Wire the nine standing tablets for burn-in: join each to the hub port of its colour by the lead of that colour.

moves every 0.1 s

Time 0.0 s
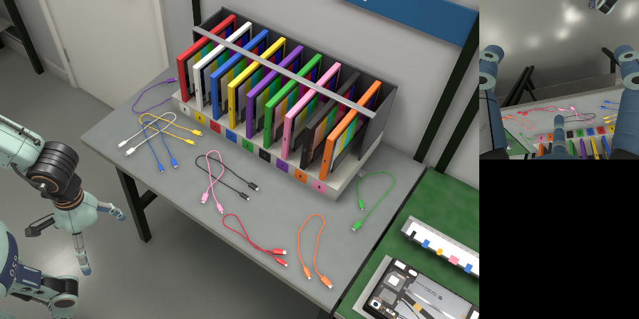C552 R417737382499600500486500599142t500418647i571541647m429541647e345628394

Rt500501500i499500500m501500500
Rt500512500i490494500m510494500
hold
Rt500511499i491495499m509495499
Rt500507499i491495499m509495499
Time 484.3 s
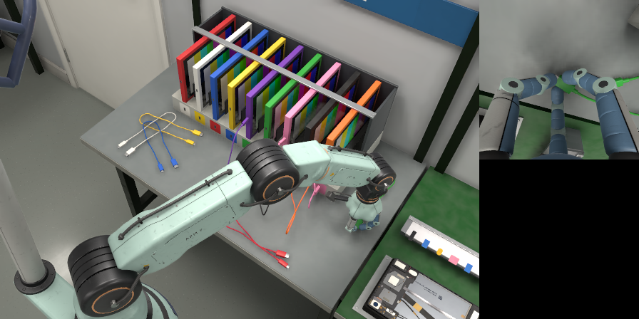C552 R584799425500600500569500572011t500488644i513505646m487505646e516692393

hold
hold
R500501500
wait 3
R499494500
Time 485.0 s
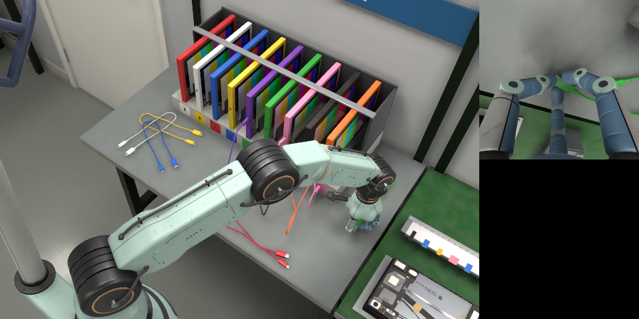C552 R584799425500600500569500572011t500488644i514505646m487505645e516692393

R499486499
R498474498
R497466495500498500500
R495460492500496500500
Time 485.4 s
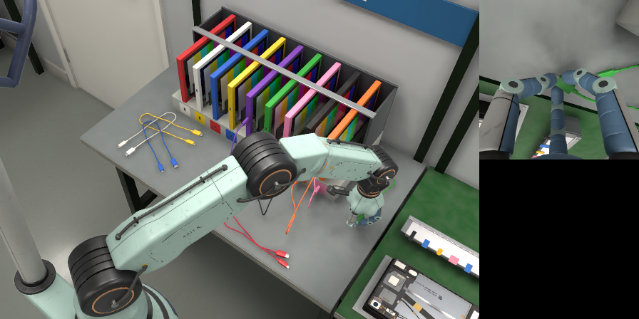C552 R583789424500600500569500573011t500488644i514505646m487505645e513684392

R494455490500494500500
R491454487499491501500
R490456485499489501500
R489457483500487500500
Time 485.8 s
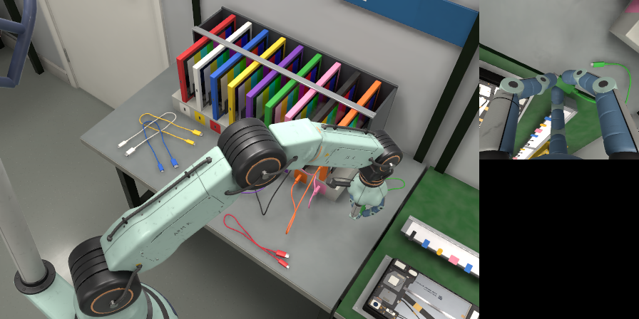C552 R579770418500600500559500581011t500488644i514505646m487505645e507670387

R488456482500485500500
R488457481499484501500
R488458481499484501500
R488460481499484500500
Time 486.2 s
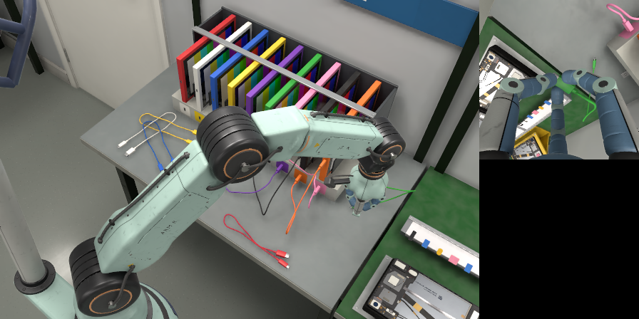C552 R574751410500600500539500592011t500488644i514505646m487505645e498656381

R488460482500483500500i484494492m516496492
R488461483500482501500
R490462483499483501500
R490463484499483500500
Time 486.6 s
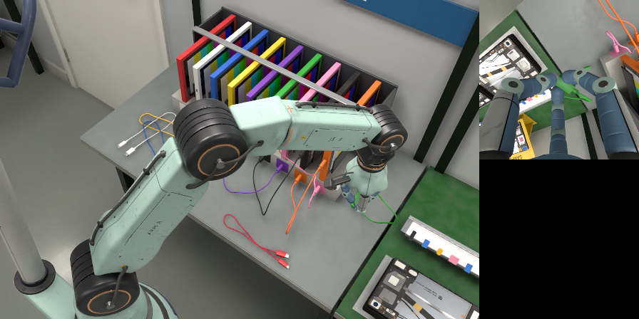C552 R569734402500600500513500599011t500488644i514505646m487505646e490647376

R490463485500483500500
R490464486500483500500
R491466487499483500500
R491467487499483501500
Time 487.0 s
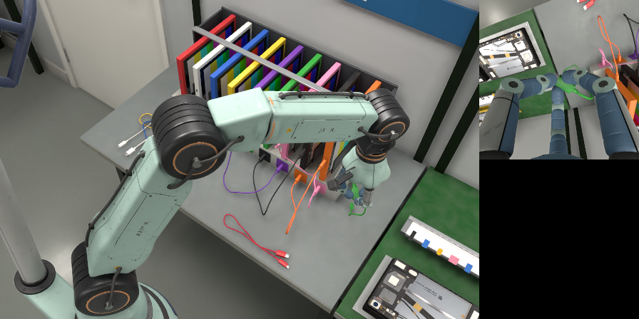C552 R565718396501600500487500599011t500488644i514505646m487505646e482641372

R492469487499484501500
R492470488500484500500
R492471488500483500500
R492474489499483500500
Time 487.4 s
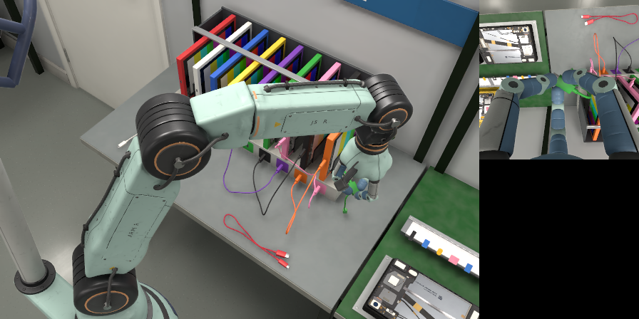C552 R561705391500600500463500593011t500488644i514505646m487505646e477637369

R492475490499483500500
R492476490500483501500
R493478489500483501500
R493480490500483500500
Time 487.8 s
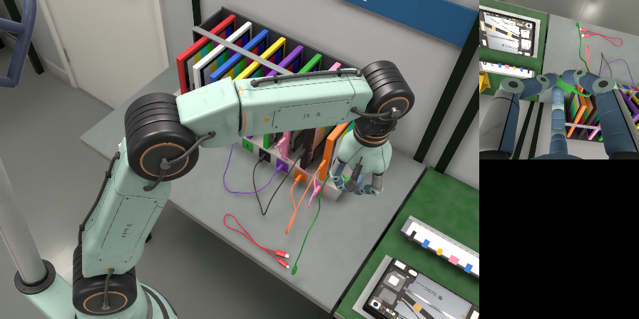C552 R558694386500600500440500580011t500488644i514505646m487505646e473635367

R493481491500483500500
R493482491499484500500
R493483491499484500500
R493484491500484500500
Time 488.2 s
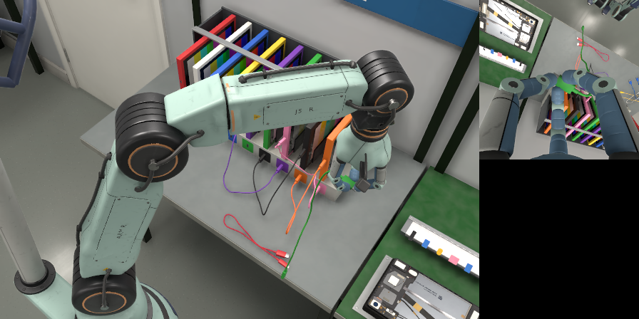C552 R555686382500600500422500563011t500488644i514505646m487505646e470634365

R494486492500486500500
R496490494500490501500
R497494497500494501500
R499497499500497500500
